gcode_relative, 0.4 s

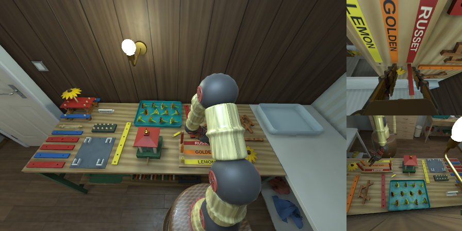R 398 -287 109, -18 -67 -72, 97 -25 0, 44. Base. Camera 51 162 926, 63 -24 -74, -35 -94 0

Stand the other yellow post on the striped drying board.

G91 G1 X46.7 Y30.3 Z-2.0 A14.5 B-3.2 C5.4 S44.2
